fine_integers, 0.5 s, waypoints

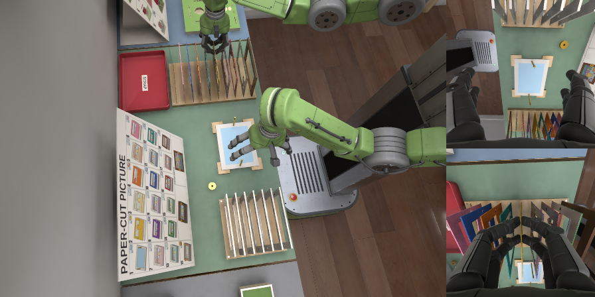R 526 -323 135, 0 0 -100, -100 0 0, 0, tips 18 -5 145, 18 6 145, -18 6 145, -18 -5 146. L 441 81 171, 0 0 -100, 100 0 0, 126, tips 18 83 142, 18 -83 142, -18 -83 142, -18 83 142. Base. Camera 621 342 941, -9 -34 -94, -99 13 5
52591,-32325,13509,22202,-22204,79,0,1829,-501,14507,1842,611,14541,-1842,634,14550,-1842,-475,14568,44099,8119,17053,-22155,-22242,-27,12610,1842,8264,14179,1842,-8285,14180,-1842,-8283,14181,-1842,8284,14181,0,0,0

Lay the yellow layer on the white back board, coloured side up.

52603,-32359,13554,22372,-22125,55,25,1830,2282,12601,1842,-3394,11429,-1842,-3394,11391,-1842,3530,11367,43858,7701,16953,-22621,-22711,-1033,12610,1842,8362,14116,1842,-8331,14153,-1842,-8331,14153,-1842,8331,14153,32,18,9
